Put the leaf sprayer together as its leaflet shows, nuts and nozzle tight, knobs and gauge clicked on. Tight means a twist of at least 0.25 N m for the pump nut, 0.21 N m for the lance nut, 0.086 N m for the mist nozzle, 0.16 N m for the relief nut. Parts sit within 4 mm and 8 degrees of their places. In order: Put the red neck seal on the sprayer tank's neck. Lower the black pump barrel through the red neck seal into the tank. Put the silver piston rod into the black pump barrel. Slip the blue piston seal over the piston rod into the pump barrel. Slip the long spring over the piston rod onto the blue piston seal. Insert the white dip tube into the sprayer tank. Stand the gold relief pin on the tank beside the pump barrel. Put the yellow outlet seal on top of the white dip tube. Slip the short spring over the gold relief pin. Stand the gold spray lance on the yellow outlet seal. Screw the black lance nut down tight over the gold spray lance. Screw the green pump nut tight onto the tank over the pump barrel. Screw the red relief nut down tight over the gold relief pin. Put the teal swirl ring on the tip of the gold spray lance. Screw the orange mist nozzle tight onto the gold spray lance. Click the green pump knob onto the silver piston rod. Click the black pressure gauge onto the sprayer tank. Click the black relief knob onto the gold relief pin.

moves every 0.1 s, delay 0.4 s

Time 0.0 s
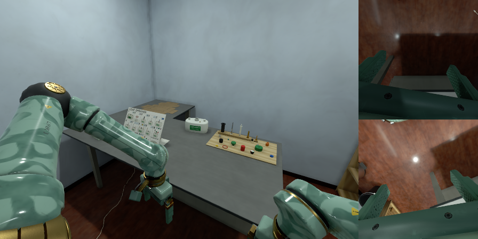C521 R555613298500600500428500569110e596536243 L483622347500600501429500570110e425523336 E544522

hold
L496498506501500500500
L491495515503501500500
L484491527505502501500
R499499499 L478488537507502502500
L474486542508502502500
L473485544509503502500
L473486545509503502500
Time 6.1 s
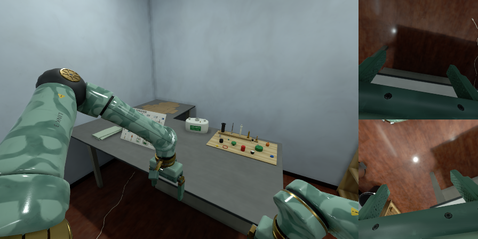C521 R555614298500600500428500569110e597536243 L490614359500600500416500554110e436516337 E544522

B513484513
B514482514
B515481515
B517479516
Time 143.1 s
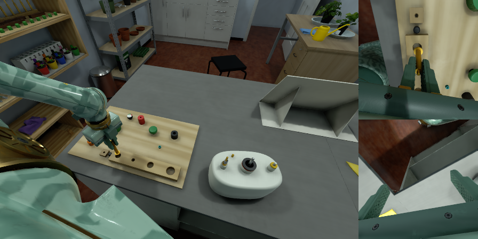C546 R593604237500600500418500557110e625543172 L441622333500600500552500586011e388524309 E535547

L551488506501499500500e535562524
L552488505e545548527
L554488503e551537527
L553488501501499500500
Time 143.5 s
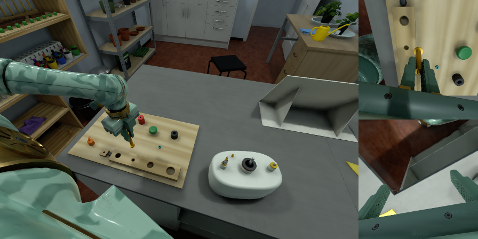C546 R593604237500600500418500557110e625543171 L460615337500600500550500586011e394549317 E535547

L552487499
L552487497
L551487495500499500500
L550487493
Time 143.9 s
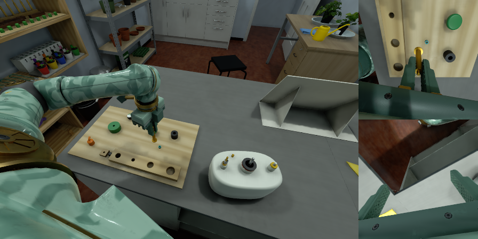C546 R593604237500600500418500557110e625543171 L483610339500600500549500587011e415566329 E535547

L550487491501499499500
L550488489501499499500e551496506
L550488487500499499500e552495502
L549488486500499499500e550492499
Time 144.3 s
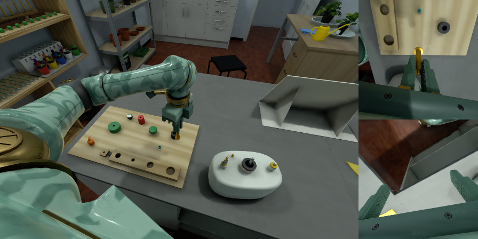C546 R593604237500600500418500557110e625543171 L506605337499600500548501588011e439566337 E535547

L549487484500499499500e550490495
L547487482500499499500e548491492
L547487480
L547488478500499499500
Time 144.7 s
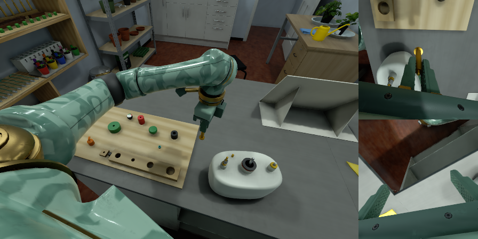C546 R593604237500600500418500557110e625543171 L528599332499600500547500588011e462562339 E535547

L547488477
L545488476500499499500e544491477
L544488474
L543491473500499498500
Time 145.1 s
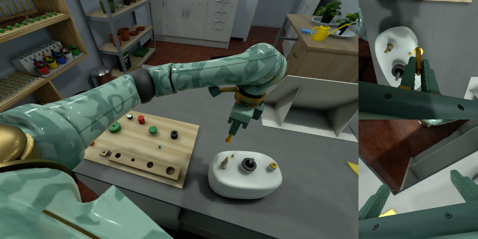C546 R593604237500600500418500557110e625543171 L549594324499600500545500589011e484556334 E535547

L535503478500499498500
L525516484
L513519492
L504516497500499499500
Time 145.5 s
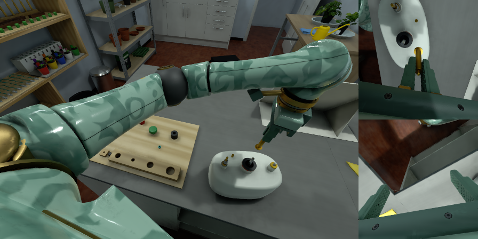C546 R593604237500600500418500557110e625543172 L569589314498600500544500590011e502551323 E535547

L499510500
hold
hold
L500500499
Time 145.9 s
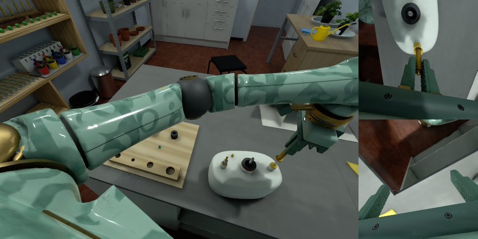C546 R593604237500600500418500557110e625543171 L578594308499600500543500590011e508555316 E535547

hold
L499502498
L498505497
L500508498
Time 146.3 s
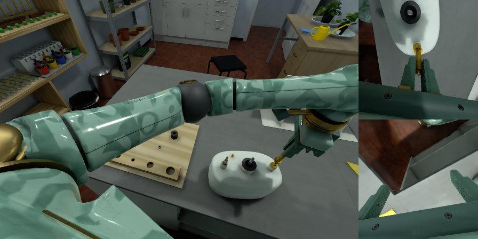C546 R593604237500600500418500557110e625543171 L578596308500600501543500590011e508556316 E535547

L501508499
L501505499
hold
hold
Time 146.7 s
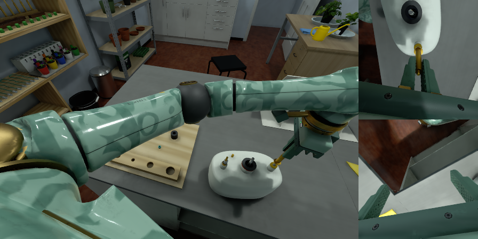C546 R593604237499600500418500557110e625543171 L578598307500600501543500590011e508557316 E535547

hold
L500502500
L499505500
L499505500
